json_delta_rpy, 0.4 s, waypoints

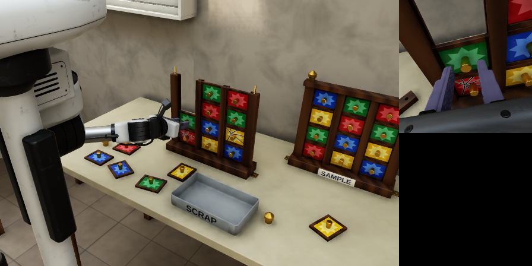R 777 73 138, 96 0 -29, 0 -100 0, 31. Base. Camera -96 -553 697, 74 46 -49, 54 -84 2

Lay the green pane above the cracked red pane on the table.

{"arm": {"position": {"x": 20.8, "y": 0.3, "z": -7.0}, "rotation": {"roll": 0.0, "pitch": -0.1, "yaw": 0.0}}}
